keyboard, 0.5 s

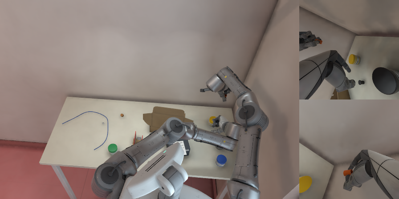R 474 1063 999, 45 88 -15, 36 -2 93, 4, tips 17 37 122, 19 66 124, 7 48 72, -11 45 64. L 404 1193 863, -46 86 21, -33 5 -94, 15, tips 15 -28 134, 16 -72 135, 7 -47 80, -11 -44 72. Base. Camera 2061, 1 74 68, 100 -2 0

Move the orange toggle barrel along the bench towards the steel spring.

R> x4 L> a9 f17 w3 x1
